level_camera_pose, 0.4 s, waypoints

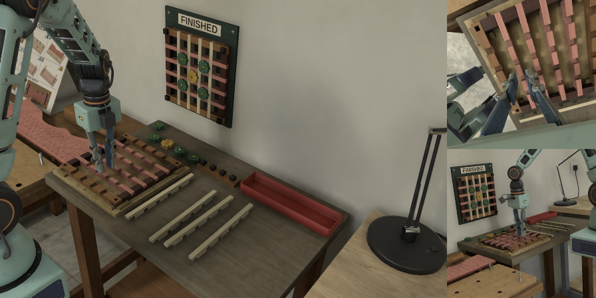R -281 657 915, 0 100 0, 69 0 72, 20. Base. Camera 725, 3 55 84, 100 -5 0
R430664479500600500569500572020 B500500500

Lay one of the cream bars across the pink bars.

R443662474500600500595500532023
